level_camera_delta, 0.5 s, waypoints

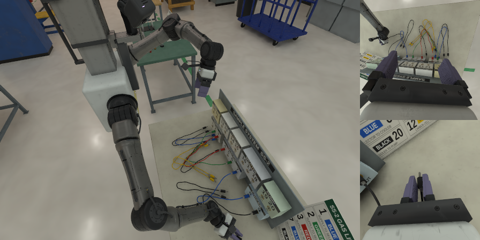R 204 970 130, 72 47 -52, -58 0 -81, 15. L 63 509 640, -27 92 -29, -8 28 96, 94. Base. Camera 1033, -5 74 67, 100 6 0

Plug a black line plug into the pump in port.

R538387540500430500485 L500500500
